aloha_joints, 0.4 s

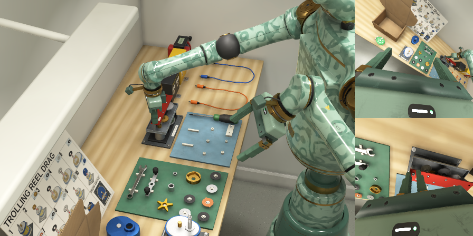R joints 60 20 -53 42 84 -99 -141, 576 -279 122, -1 1 -100, 10 -99 -1, 14. L joints 64 79 -26 137 118 -104 -90, 391 306 518, 66 -17 -73, -2 -98 21, 110. Torso joints 473. Base. Camera 636 1298 1396, -7 -77 -63, -99 10 -1
[1.119, 1.382, -0.451, 2.383, 2.056, -1.809, -1.567, 1.00, 1.046, 0.352, -0.930, 0.725, 1.462, -1.729, -2.467, 0.13, 0.473, 0.000, 0.000, 0.000]

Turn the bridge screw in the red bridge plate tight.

[1.119, 1.381, -0.451, 2.382, 2.056, -1.809, -1.567, 1.00, 1.050, 0.345, -0.931, 0.712, 1.459, -1.724, -2.561, 0.00, 0.473, 0.000, 0.000, 0.000]
